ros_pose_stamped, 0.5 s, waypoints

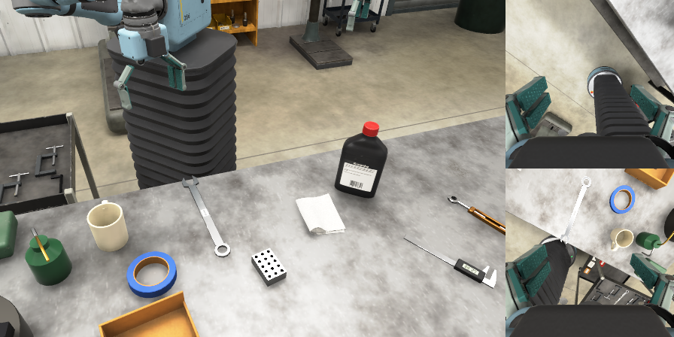R 292 -473 350, 9 -8 -99, -26 -96 6, 120. L 553 211 336, 0 0 -100, 0 -100 0, 120. Camera 791 -1044 786, -32 69 -65, 90 44 3
right_pose: {position: {x: 0.2922, y: -0.4727, z: 0.3501}, orientation: {x: 0.990, y: -0.130, z: 0.048, w: 0.034}}
right_gripper: {position: 0.1200}
left_pose: {position: {x: 0.5527, y: 0.2112, z: 0.3358}, orientation: {x: -1.000, y: 0.000, z: 0.001, w: 0.000}}
left_gripper: {position: 0.1200}

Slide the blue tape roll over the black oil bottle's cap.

right_pose: {position: {x: 0.3502, y: -0.5732, z: 0.2330}, orientation: {x: 0.903, y: -0.385, z: 0.150, w: 0.121}}
left_pose: {position: {x: 0.5528, y: 0.2117, z: 0.3356}, orientation: {x: -1.000, y: 0.000, z: 0.001, w: 0.000}}
